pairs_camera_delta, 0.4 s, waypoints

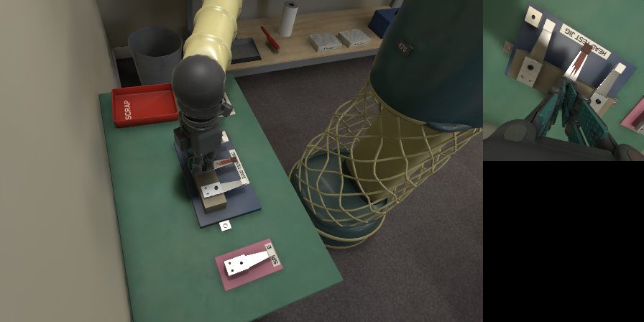R -92 6 637, -11 57 82, 53 73 -43, 7. Camera 605, 11 -57 -81

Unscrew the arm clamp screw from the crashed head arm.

position x=+8 y=+5 z=-5 rotation rx=+3.8 ry=-19.7 rz=-28.4 grip=-1
